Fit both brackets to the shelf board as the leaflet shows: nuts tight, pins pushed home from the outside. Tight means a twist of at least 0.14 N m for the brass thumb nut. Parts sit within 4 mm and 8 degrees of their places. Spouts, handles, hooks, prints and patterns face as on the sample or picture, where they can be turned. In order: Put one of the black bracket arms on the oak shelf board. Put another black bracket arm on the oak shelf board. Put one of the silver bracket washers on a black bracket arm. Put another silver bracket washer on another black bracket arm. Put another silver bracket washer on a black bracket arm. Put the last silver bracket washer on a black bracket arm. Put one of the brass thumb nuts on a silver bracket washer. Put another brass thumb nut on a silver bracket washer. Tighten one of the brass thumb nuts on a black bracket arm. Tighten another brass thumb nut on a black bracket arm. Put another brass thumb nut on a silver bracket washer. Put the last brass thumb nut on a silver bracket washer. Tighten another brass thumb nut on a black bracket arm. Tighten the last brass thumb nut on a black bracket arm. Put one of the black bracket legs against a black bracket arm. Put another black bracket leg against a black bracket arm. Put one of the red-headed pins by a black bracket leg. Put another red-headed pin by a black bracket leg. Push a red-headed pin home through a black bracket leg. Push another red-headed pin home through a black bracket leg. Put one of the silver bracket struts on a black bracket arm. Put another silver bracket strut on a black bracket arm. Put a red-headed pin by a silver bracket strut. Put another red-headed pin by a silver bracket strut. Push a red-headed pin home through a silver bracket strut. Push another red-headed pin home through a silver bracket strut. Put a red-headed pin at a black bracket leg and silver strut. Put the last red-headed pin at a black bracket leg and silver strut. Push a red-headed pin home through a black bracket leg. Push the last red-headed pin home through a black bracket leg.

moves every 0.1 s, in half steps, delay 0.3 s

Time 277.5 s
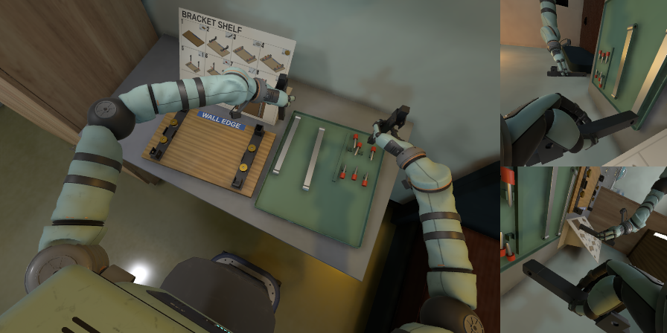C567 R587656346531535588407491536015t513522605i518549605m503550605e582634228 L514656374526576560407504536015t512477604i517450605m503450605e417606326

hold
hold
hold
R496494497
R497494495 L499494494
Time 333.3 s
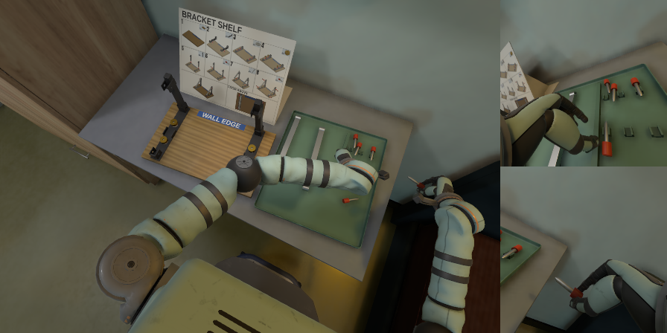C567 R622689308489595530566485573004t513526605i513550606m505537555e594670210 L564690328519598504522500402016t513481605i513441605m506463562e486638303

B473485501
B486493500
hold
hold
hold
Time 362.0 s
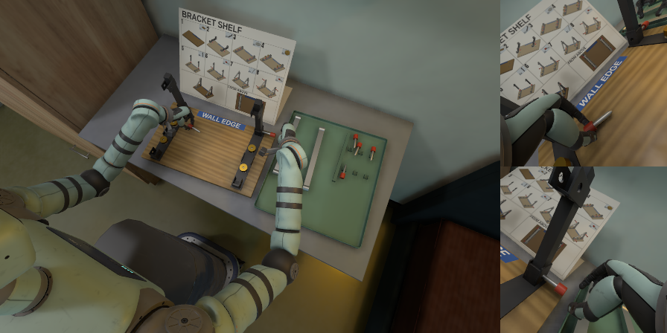C567 R515691361481592533533474591016t513519604i513559605m505536562e507668253 L432694377510599494446501416004t513473604i513450605m505463556e363680316

L498394498e534460544
L500392498e524450552
L492394501e525448548
L461418504500498498500
R498496498 L430446505
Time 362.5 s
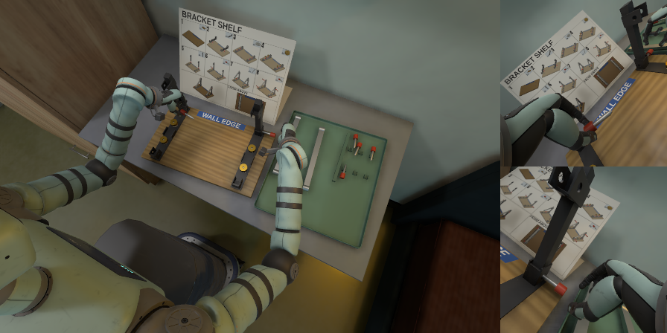C567 R515691361481592533533474591016t513519604i513559605m505536562e507668253 L431669376511599494446501416004t513473604i513450605m505462553e371673324

L407470510503496496500e439498517
L395488512503496496500e407504510
L391498512503498496500e407508500
L393500512503498496500e402504495
L395500510503496496500
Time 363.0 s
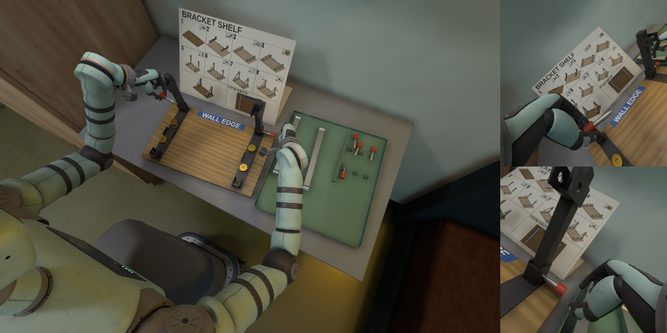C567 R515691361480592533533474591016t513519604i513559605m505536562e507668252 L419651378513599496448503415004t513473604i513450605m505462553e367666332

L395496510503496496500
L395496510503498496500e445506477
L395498510503498496500e455508475
L395498510503496496500e459506477
L395498512503496496500e461504480
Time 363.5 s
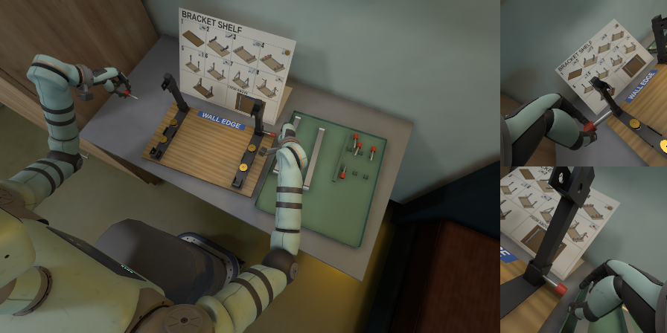C567 R515691361481592533533474591016t513519604i513559605m505536562e507668253 L390651381517599499450508414004t513473604i513450605m505462553e341668329

L395502512502496498500e467502481
L401510509502496498500e479506481
L428542505e510526473
L459576504500498498500e542546464
L486594502e563552461
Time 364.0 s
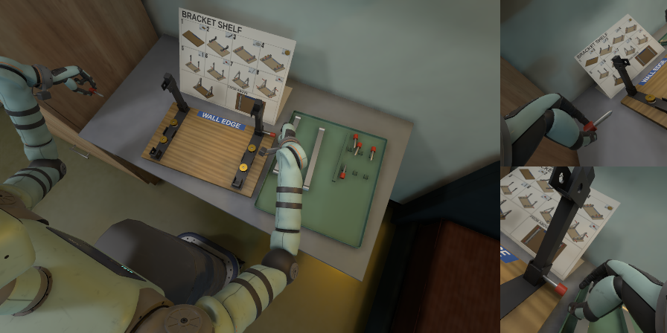C567 R515691361481592533533474591016t513519604i513559605m505536562e507668253 L361651385521598502453512413004t513473604i513450605m505462553e329669323

L498602498e569548458
L505598497e563540459
L503588496e550530463
L501566496
L500544498
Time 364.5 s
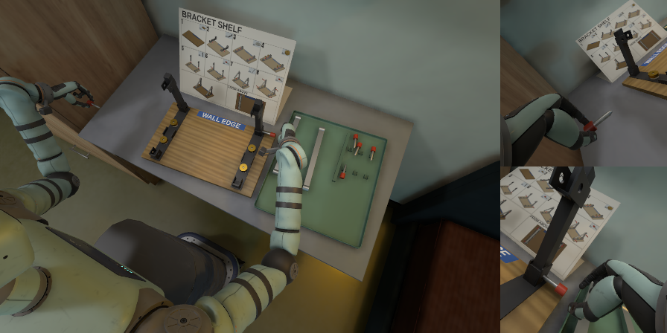C567 R515691361481592533533474591016t513519604i513559605m505536562e507668253 L350671386523597503454514412004t513473604i513450605m505462553e339680313

L500522498
L500508498
hold
hold
hold
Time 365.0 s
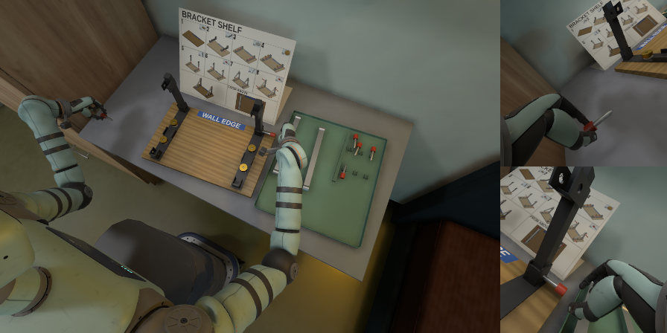C567 R515691361481592533533474591016t513519604i513559605m505536562e507668253 L350688386523597503455513412004t513473604i513450605m505462553e347685306

Lt502485495i502512496
hold
B502495500
B504485500
B507474500
B510464500
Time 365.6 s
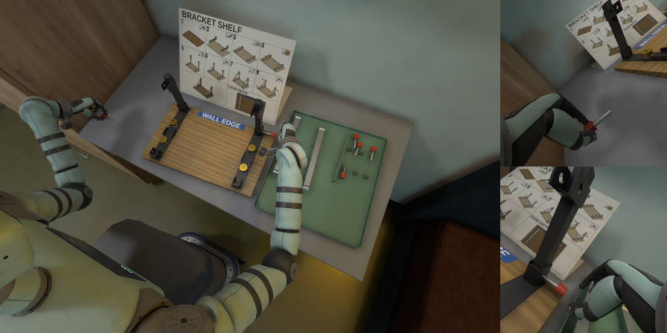C567 R515691361481592533533474591016t513519604i513559605m505536562e507668253 L350688386523597503454513412004t513473604i513450606m505462553e347685306

B513455499
B515448499
B517443500
B518439500
B518437499
